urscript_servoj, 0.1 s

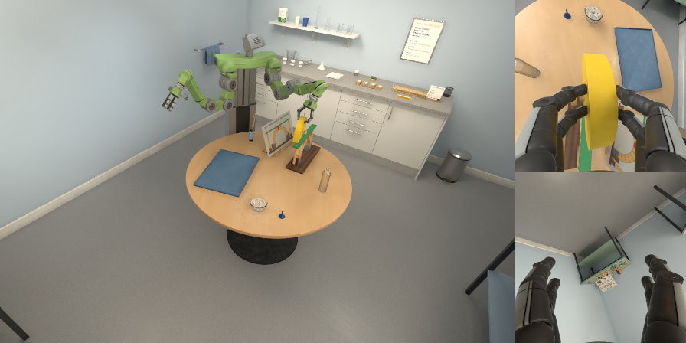R joints 71 11 80 63 127 139 66, 267 -712 479, 24 -66 -71, 94 -3 34, 126, tips 18 -74 147, 18 74 147, -18 74 147, -18 -74 147. L joints 5 64 52 1 88 -143 105, 679 128 442, 8 -48 -87, -77 -59 25, 33, tips 18 24 145, 18 -24 145, -18 -25 145, -18 24 145. Torso joints 694. Base. Camera 2125 -958 1332, -70 37 -61, 43 90 6
servoj([1.2314, 0.1892, 1.3920, 1.0935, 2.2235, 2.4235, 1.1523]) # right
rq_move(0) # right
set_thumb([0.018, -0.074, 0.147]) # right
set_index([0.018, 0.074, 0.147]) # right
set_middle([-0.018, 0.074, 0.147]) # right
set_ring([-0.018, -0.074, 0.147]) # right
servoj([0.0893, 1.1129, 0.9028, 0.0158, 1.5277, -2.4994, 1.8251]) # left
rq_move(189) # left
set_thumb([0.018, 0.024, 0.145]) # left
set_index([0.018, -0.024, 0.145]) # left
set_middle([-0.018, -0.025, 0.145]) # left
set_ring([-0.018, 0.024, 0.145]) # left
set_torso([0.694])
set_base([0.000, 0.000, 0.0000])

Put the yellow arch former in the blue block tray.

servoj([1.2328, 0.1887, 1.3923, 1.0938, 2.2248, 2.4242, 1.1515]) # right
servoj([-0.0087, 1.0425, 1.0163, 0.0159, 1.4663, -2.4394, 1.9081]) # left
rq_move(219) # left
set_thumb([0.018, -0.005, 0.132]) # left
set_index([0.018, 0.018, 0.123]) # left
set_middle([-0.018, 0.016, 0.123]) # left
set_ring([-0.018, -0.017, 0.123]) # left
set_base([0.000, 0.000, 0.0002])
